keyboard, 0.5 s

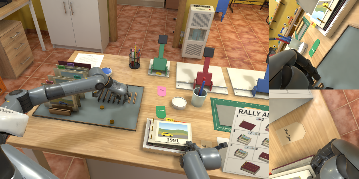R 266 796 535, -22 31 93, 19 94 -27, 10, tips 17 33 122, 25 60 124, 6 59 124, -14 42 56. L -49 796 841, 12 94 33, -98 7 17, 13, tips 17 -32 123, 25 -62 125, 6 -61 125, -13 -41 66. Base. Camera 870, 2 65 76, 100 -3 0

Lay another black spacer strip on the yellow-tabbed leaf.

R> a4 r8 s26 k1 x1 thumb 0 0 1 middle 0 2 0 ring 0 0 2 L> a1 f6 w4 q1 x1
